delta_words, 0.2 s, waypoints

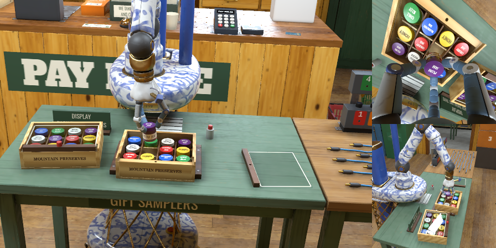R -87 624 1294, 10 100 1, -100 10 -2, 37, tips 0 -27 146, 23 13 146, -23 13 146. Base. Camera 760, 2 43 90, 100 -4 0

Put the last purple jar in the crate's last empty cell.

R left 5 near 2 cw 2 close 15t500511496i486491493m514492494 B500500500
